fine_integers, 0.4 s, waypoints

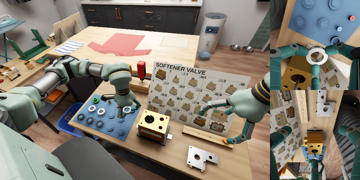R 516 -176 243, -8 26 -96, -97 20 14, 110, tips 0 -63 147, 55 31 147, -55 31 147. L 406 173 119, 0 0 -100, 26 97 0, 37, tips 0 31 134, 22 -11 132, -22 -11 132. Base. Camera 178 -125 651, 49 49 -72, 64 -76 -8
51563,-17610,24262,-18845,23544,3976,10978,0,-6266,14673,5465,3137,14657,-5463,3136,14658,40629,17298,11899,4091,31123,51,3702,0,3057,13379,2168,-1093,13199,-2192,-1134,13179,0,0,0

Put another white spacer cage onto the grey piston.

51549,-17714,24259,-18842,23538,3975,10968,0,-6265,14671,5477,3134,14649,-5476,3133,14649,43794,6579,17142,3545,31156,12,2213,0,2731,13252,1491,-841,12900,-1489,-853,12823,-12,1,-1
